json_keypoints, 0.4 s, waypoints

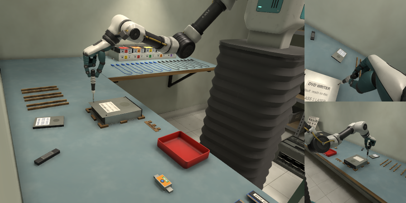R 555 -418 961, 7 1 -100, 94 -34 7, 3, tips 18 34 124, 16 61 125, 6 43 66, -9 41 59, -20 38 55. Base. Camera 978 338 1226, -66 -64 -40, -72 68 9
{"arm": {"points": [546.7, -418.6, 1080.7, 544.5, -413.8, 960.2, 566.2, -421.7, 961.8], "thumb": [17.6, 34.1, 124.2], "index": [16.0, 61.1, 125.5], "middle": [6.5, 43.4, 66.4], "ring": [-9.5, 40.7, 59.3], "little": [-20.2, 37.9, 54.5]}, "base": [0.0, 0.0, 0.000]}

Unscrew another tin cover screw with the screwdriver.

{"arm": {"points": [552.8, -425.0, 1079.0, 549.3, -422.1, 958.7, 567.7, -414.4, 960.0], "thumb": [18.5, 46.8, 120.5], "index": [17.8, 48.7, 121.4], "middle": [6.4, 43.4, 66.3], "ring": [-9.6, 40.8, 59.1], "little": [-19.9, 38.5, 54.5]}, "base": [0.0, -0.1, 0.000]}
